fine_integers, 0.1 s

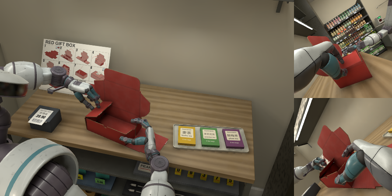R 684 -95 69, 4 100 -6, 97 -2 25, 90, tips 22 0 153, 29 104 155, 13 116 154. L 719 134 98, 4 -60 -80, -8 80 -60, 11, tips 22 -36 153, 23 -81 154, 9 -54 90. Base. Camera -255 -677 1057, 72 38 -59, 48 -88 2
68355,-9525,6886,-11462,-14332,-13858,9004,2165,-43,15329,2945,10388,15483,1253,11615,15389,71873,13447,9813,-1338,29622,-9837,1064,2199,-3649,15252,2307,-8121,15431,889,-5384,9023,0,0,0

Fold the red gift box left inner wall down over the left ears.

68534,-9553,6043,-11657,-13980,-13525,8735,2168,109,15343,2943,10434,15483,562,11159,15423,72032,13487,9527,-1345,29669,-9791,433,2195,-4086,15149,2381,-7730,15341,889,-5387,8640,0,5,2
